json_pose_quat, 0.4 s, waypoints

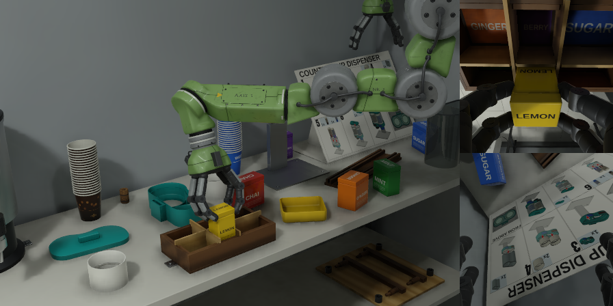R 654 -265 323, 0 0 -100, 46 89 0, 126, tips 18 -74 147, 18 74 147, -18 74 147, -18 -74 147. L 349 550 103, -35 -1 -94, -1 -100 1, 41, tips 19 27 146, 18 -29 146, -18 -28 146, -18 28 146. Base. Camera -715 1246 718, 77 -53 -35, -58 -82 -4
{"right": {"position": [0.654, -0.265, 0.323], "rotation": [0.000, 0.239, 0.971, 0.000], "gripper": 0.126, "thumb": [0.018, -0.074, 0.147], "index": [0.018, 0.074, 0.147], "middle": [-0.018, 0.074, 0.147], "ring": [-0.018, -0.074, 0.147]}, "left": {"position": [0.349, 0.550, 0.103], "rotation": [0.005, 0.984, -0.005, -0.177], "gripper": 0.041, "thumb": [0.019, 0.027, 0.146], "index": [0.018, -0.029, 0.146], "middle": [-0.018, -0.028, 0.146], "ring": [-0.018, 0.028, 0.146]}, "base": [0.000, 0.000, 0.000]}

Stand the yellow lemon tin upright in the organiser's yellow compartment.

{"left": {"position": [0.350, 0.550, 0.078], "rotation": [0.004, 0.985, -0.006, -0.175], "gripper": 0.026, "thumb": [0.019, 0.002, 0.137], "index": [0.018, 0.007, 0.131], "middle": [-0.018, 0.006, 0.132], "ring": [-0.018, -0.006, 0.132]}}
